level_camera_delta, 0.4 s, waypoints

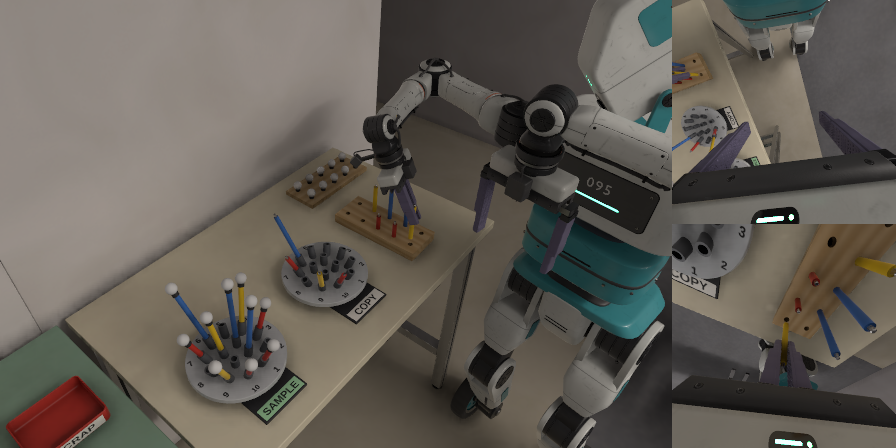R 196 867 1034, 38 91 -14, 35 0 94, 11. L 305 632 682, 0 100 0, 66 0 -75, 128. Base. Camera 988, 0 65 76, 100 0 0

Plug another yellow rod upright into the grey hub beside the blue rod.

R452436480502516496489 L500500500 B500500500
